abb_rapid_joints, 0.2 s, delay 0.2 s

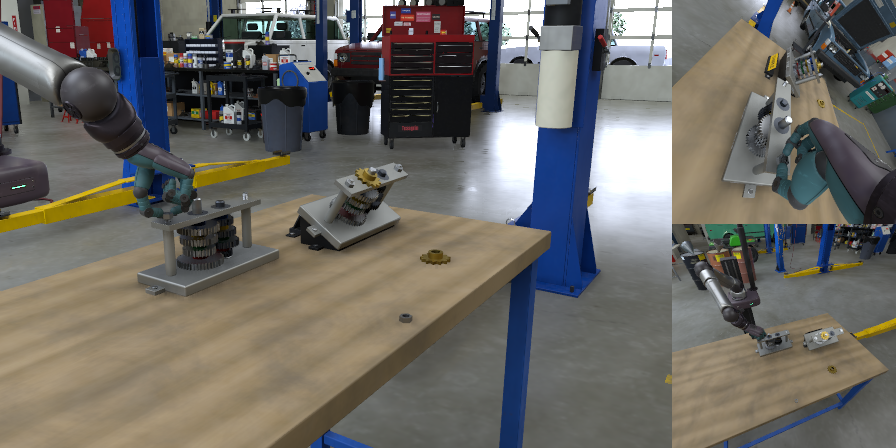R joints 29 53 43 74 2 51 -76, 637 63 978, 0 -1 -100, 32 95 -1, 5, tips 18 32 107, 18 60 108, 7 45 63, -10 43 56, -22 42 51. Torso joints 700. Base. Camera 1447 -638 1256, -54 80 -27, 83 56 0
MoveAbsJ [29.4,53.3,43.3,73.8,2.1,50.8,-76.2], vmax, fine, tool0;
g_MoveTo 5.1;
Set_thumb [17.7,32.2,106.6];
Set_index [18.5,59.8,107.9];
Set_middle [6.5,44.7,63.1];
Set_ring [-10.5,42.6,55.5];
Set_little [-22.1,41.8,50.5];
Set_torso [700.0];
Set_base [0.0,0.0,0.0];

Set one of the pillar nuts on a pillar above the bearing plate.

MoveAbsJ [12.4,36.2,17.9,93.8,8.6,16.6,-29.8], vmax, fine, tool0;
g_MoveTo 0.0;
Set_thumb [17.9,41.1,102.3];
Set_index [20.1,49.9,102.5];
Set_middle [6.5,44.7,63.0];
Set_ring [-10.7,42.8,55.3];
Set_little [-21.6,41.8,50.5];
Set_base [0.1,0.1,0.0];
